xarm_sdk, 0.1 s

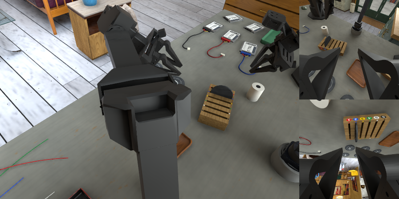R 239 -96 169, 50 20 -84, -38 93 0, 26. L 351 145 217, -72 -46 -52, -57 82 8, 36. Camera 102 503 562, 46 -49 -74, -69 -72 5
right.set_servo_cartesian([239.2, -96.1, 168.7, -179.8, 32.9, -157.6])
right.set_gripper_position(337)
left.set_servo_cartesian([351.4, 145.0, 217.2, 171.0, -58.5, -137.3])
left.set_gripper_position(465)

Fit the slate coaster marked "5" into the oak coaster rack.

right.set_servo_cartesian([238.4, -97.6, 169.8, -179.7, 32.9, -157.5])
right.set_gripper_position(331)
